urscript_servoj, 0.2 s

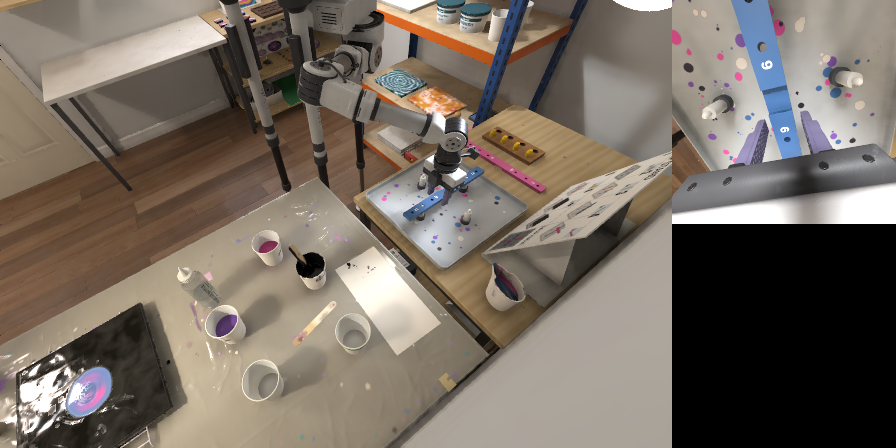R joints 87 105 -103 107 -79 74 -48, 637 -278 64, 0 1 -100, 91 -42 0, 46. Torso joints 558. Base. Camera 750 -942 774, -37 48 -79, 85 51 -9
servoj([1.5119, 1.8275, -1.7973, 1.8635, -1.3735, 1.2843, -0.8443])
rq_move(148)
set_torso([0.558])
set_base([0.000, 0.000, 0.0000])

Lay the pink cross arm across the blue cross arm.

servoj([1.5065, 1.8516, -1.7665, 1.8690, -1.3437, 1.3062, -0.8337])
set_base([0.000, 0.000, -0.0001])
